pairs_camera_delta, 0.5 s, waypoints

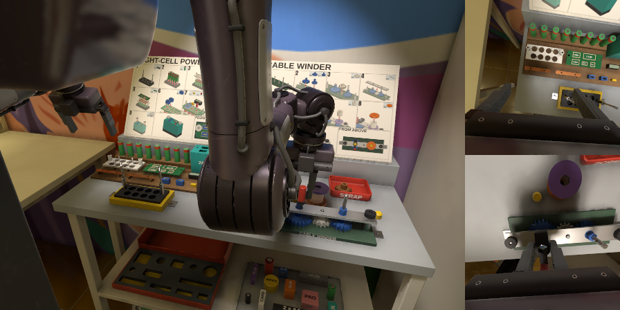R 163 87 671, -1 90 43, 97 10 -20, 26. L -383 -71 775, 6 70 71, 98 8 -17, 110. Base. Camera 457, 1 -90 -43

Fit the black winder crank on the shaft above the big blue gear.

R: position x=+0 y=+6 z=+3 rotation rx=-0.2 ry=-0.1 rz=+0.3 grip=-26 | L: position x=+0 y=+0 z=+0 | base forward=+0 left=+0 turn_left=+0.0
